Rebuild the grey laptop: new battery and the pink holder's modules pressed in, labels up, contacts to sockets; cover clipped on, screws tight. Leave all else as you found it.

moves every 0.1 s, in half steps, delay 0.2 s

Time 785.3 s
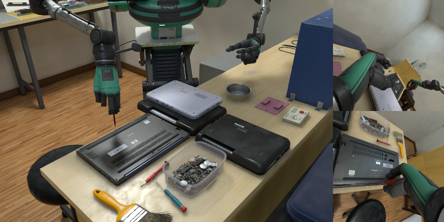C531 R454621454487598515525518405010t516533624i524559626m506556625r490543556l478542551e391547524 L558595508410500456456500590042t515482624i523425626m506425625r490460566l479461560e615562624

R500496500
R500494500500510500500
R497498500500548500500
R497504500500588500500e527500473
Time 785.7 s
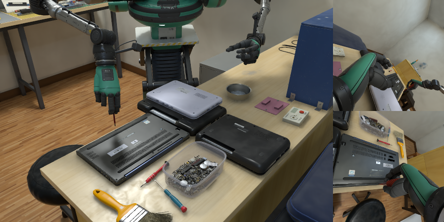C531 R454620454486598516525519405010t516533624i524559626m506556625r490543556l478542551e391547523 L558595508410500456456500590042t515482624i523425626m506425625r490460566l479461560e615562624

R497506500500606500500
R496506499502598501500
R497502500502560501500
R499502502500524503500
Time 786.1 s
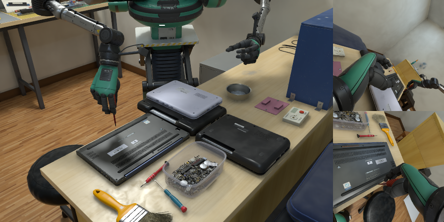C531 R454621455496598521474519405010t516533624i524559626m506556625r490543556l478542551e395547519 L558595509410500456456500590042t515482624i523425626m506425625r490460566l479461560e615562624

hold
R500500500500500500500
hold
hold
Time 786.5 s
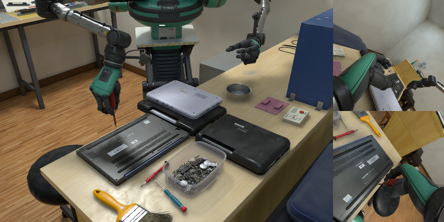C531 R454621455501598521449519416010t516533624i524559626m506556625r490543556l478542551e399548516 L558594508410500456456500590042t515482624i523425626m506425625r490460566l479461560e615562624

R502498501498458499500e479492516
R504498501497418497500
R502498501495400496500
R500498500495398496500e460496540
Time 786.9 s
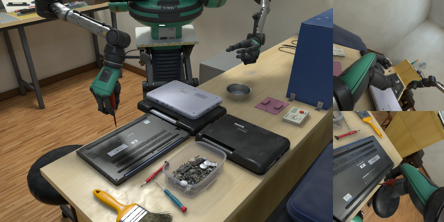C531 R454621455500598521459519411010t516533624i524559626m506556625r490543556l478542551e398548517 L558595508410500456456500590042t515482624i523425626m506425625r490460566l479461560e615562624

R498500499497398495500
R500498497495406493500
R500500497497440495500
R498498499497476497500
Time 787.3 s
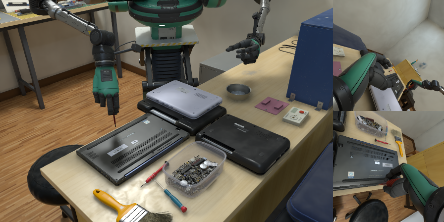C531 R454621454488598514529517406010t516533624i524559626m506556625r490543556l478542551e390547525 L558594509410500456456500590042t515482624i523425626m506425625r490460566l479461560e615562624

hold
hold
R502500501503462500500
R504500501502422501500t500517494m500497499
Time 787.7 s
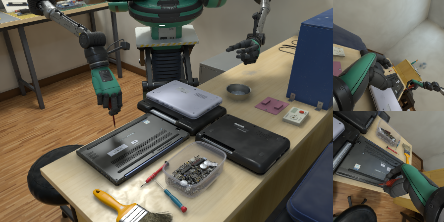C531 R454621454487599509553515417010t516533624i524559626m506556625r490543556l478542551e388548527 L558595508410500456456500590042t515482624i523425626m506425625r490460566l479461560e615562624

R504498498500404500500
R504498501500404500500e519508479
R503498503500402500500
R503498503500402500500
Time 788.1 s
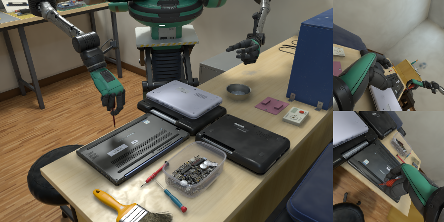C531 R454621454483599504584516448010t515533624i524559626m506556625r490543556l478542551e389549526 L558595508410500456456500590042t515482624i523425626m506425625r490460566l479461560e615562624

R503500503500432500500
R502500501498470499500
hold
R499498502500500500500
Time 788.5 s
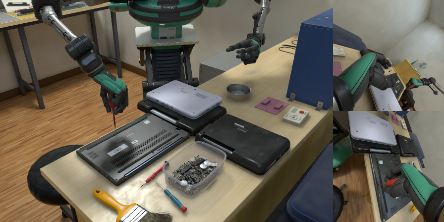C531 R455621454484599493598516508010t515533624i524559626m506556625r490543556l478542551e395552520 L558595508410500456456500590042t515482624i523425626m506425625r490460566l479461560e615562624

R500498500502498501500
R500500500500468500500e514498486
R499500502498428499500
R497498503498406499500
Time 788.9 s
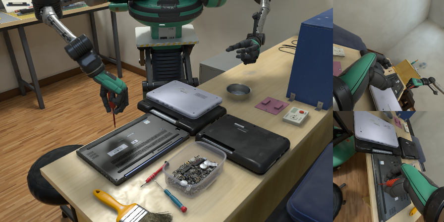C531 R455621454485599493598516511010t515533624i524559626m506556625r490543556l478542551e395552520 L558594509410500456456500590042t515482624i523425626m506425625r490460566l479461560e615562624

R499498504498400499500e551504462
R497500503498398499500
R496498502500400500500
R496500502502432501500
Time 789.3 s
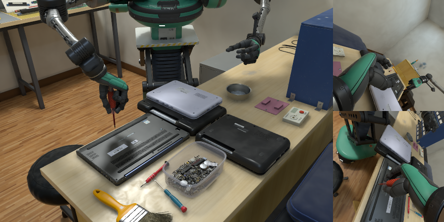C531 R455621454493599484575515565010t515533624i524559626m506556625r490543556l478542551e403553513 L558595508410500456456500590042t515482624i523425626m506425625r490460566l479461560e615562624

R499500502502472501500
hold
hold
R500506500499500502500
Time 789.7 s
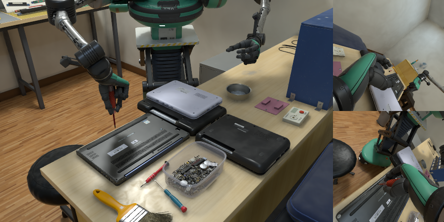C531 R454621455502599483535515592010t515533624i524559626m506557625r490543556l478542551e410554509 L558595508410500456456500590042t515482624i523425626m506425625r490460566l479461560e615562624

R500514500
R499514502
R499510502
hold
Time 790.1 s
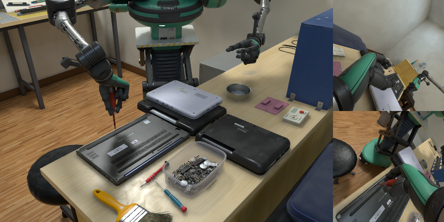C531 R454623455501599483535515592010t515533624i524559626m506557625r490543556l478542551e410554509 L558595508410500456456500590042t515482624i523425626m506425625r490460566l479461560e615562624

hold
hold
hold
R500500500500502500500
R500502500500514500500
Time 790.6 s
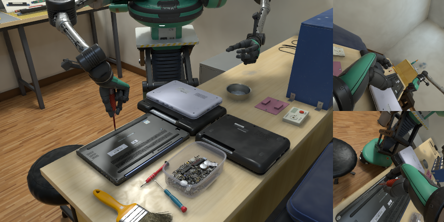C531 R454624455501599483535516592010t515533624i524559626m506556625r490543556l478542551e410555509 L558595509410500456456500590042t515482624i523425626m506425625r490460566l479461560e615562624

R500502500500528500500
R500504500500540500500
R500504500500552500500
R501502498500568500500
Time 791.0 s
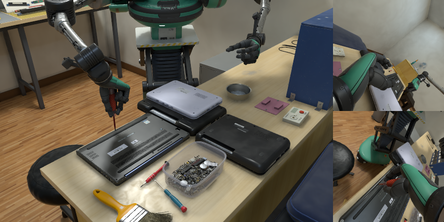C531 R454624455499598483547516587010t515533624i523559626m506556625r490543556l478542551e409555510 L558595509410500456456500590042t515482624i523425626m506425625r490460566l479461560e615562624

R501504498501582498500
R500504500501584498500
R500504500500580500500t502516494i499491496m500496498
R500504500500568500500
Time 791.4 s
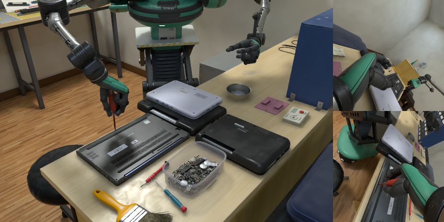C531 R455624455490598486584516553010t515533624i523558626m506556625r490543556l478542551e402556515 L558595509410500456456500590042t515482624i523425626m506425625r490460566l479461560e615562624

R500504500500552500500
R499504502501530498500
hold
hold
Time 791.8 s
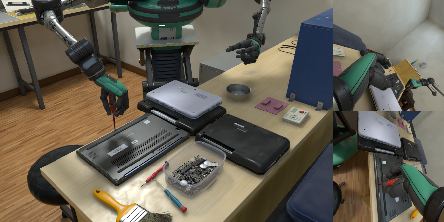C531 R455624454485598491598516512010t515533624i524558625m506556625r490543556l478542551e395556520 L558595509410500456456500590042t515482624i523425626m506425625r490460566l479461560e615562624

R500504500500500500500
R500504500500502500500
R500504500500514500500
R498504499500530500500
R500504497500546500500
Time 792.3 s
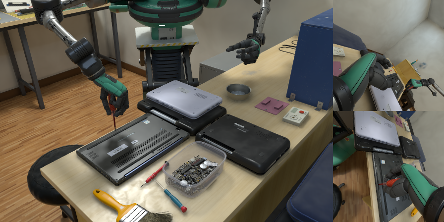C531 R454624455485598491598516510010t515533624i524558625m506556625r490543556l478542551e394556521 L558594509410500456456500590042t515482624i523425626m506425625r490460566l479461560e615562624

R500504497500558500500
R498504499500568500500t503517495i498492498
R498504499500576500500
R498504499501576498500
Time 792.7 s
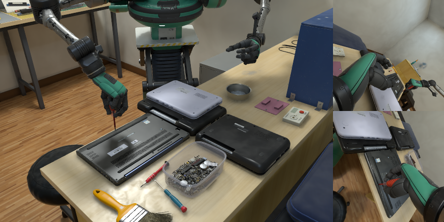C531 R454624454483598496597516480010t515533624i524558625m506556625r490543556l478542551e391555524 L558594509410500456456500590042t515482624i523425626m506425625r490460566l479461560e615562624

R498506499501574498500
R500506500500566500500
R500504500500554500500
R500504500500532500500
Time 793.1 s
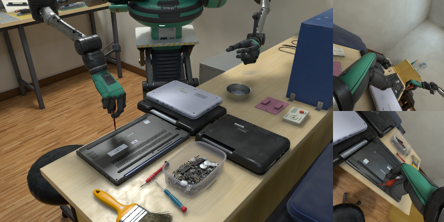C531 R454624454483598505573516433010t515533624i524558625m506556625r490543556l478542551e388553527 L558594509410500456456500590042t515482624i523425626m506425625r490460566l479461560e615562624

hold
hold
hold
R500504500
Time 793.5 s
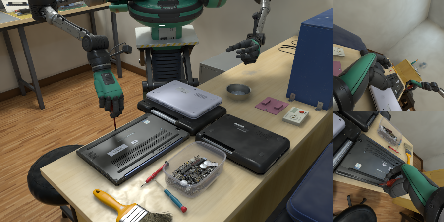C531 R454624454485598509554516417010t515533624i524558625m506556625r490543556l478542551e388554527 L558594509410500456456500590042t515482624i523425626m506425625r490460566l479461560e615562624

R498502499
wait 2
R500500500
R500498500500502500500
R500498497
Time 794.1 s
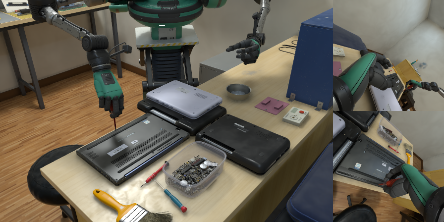C531 R454624454485598509554516417010t516533624i524558626m506556625r490543556l478542551e388554527 L558594509410500456456500590042t515482624i523425626m506425625r490460566l479461560e615562624

hold
R500500497t503517494i497491496
R500502500
R500502500
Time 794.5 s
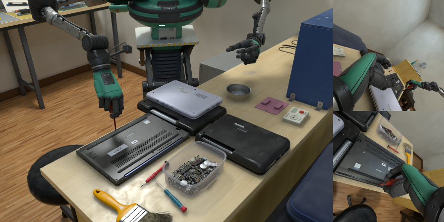C531 R454624454485598509553516417010t516533624i524558626m506556625r490543556l478542551e388554527 L558594508410500456456500590042t515482624i523425626m506425625r490460566l479461560e615562624

hold
hold
hold
R499500502
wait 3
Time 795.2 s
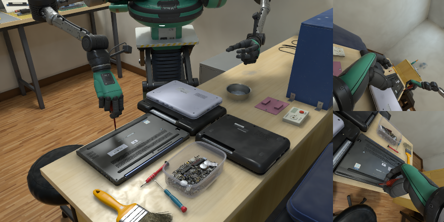C531 R454624454485598509553516417010t516533624i523559625m506556625r490543556l478542551e388554526 L558595508410500456456500590042t515482624i523425626m506425625r490460566l479461560e615562624

R499502502500506500500
R499502502500520500500
R499504502500536500500
R497504500500548500500
R497504500500560500500t501516495i499490497
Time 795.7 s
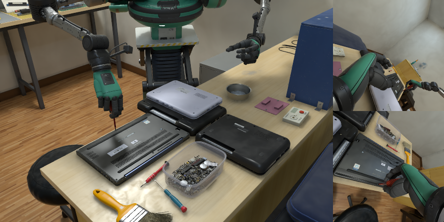C531 R454624454486598510548516414010t516533624i523559625m506556625r490543556l478542551e388554527 L558594509410500456456500590042t515482624i523425626m506425625r490460566l479461560e615562624

R497504500502572501500
R497504500502580501500
R497504500500582500500
R499504502500574500500
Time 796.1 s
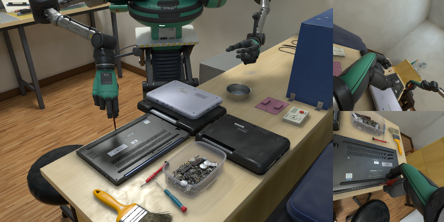C531 R454624454491599515508516402010t516533624i524559625m506557625r490543556l478542551e391555524 L558594509410500456456500590042t515482624i523425626m506425625r490460566l479461560e615562624

R499504502502562501500
R500504500502544501500
R500504500
hold
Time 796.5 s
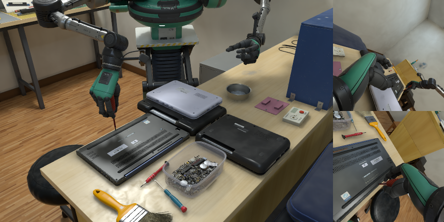C531 R453624454500599517458516411010t516533624i525559625m506556625r490543556l478542551e396557519 L558594509410500456456500590042t515482624i523425626m506425625r490460566l479461560e615562624

hold
R500496500
R500488500500492500500
R503488500500454500500e479486516
R504494501501414498500e465484531
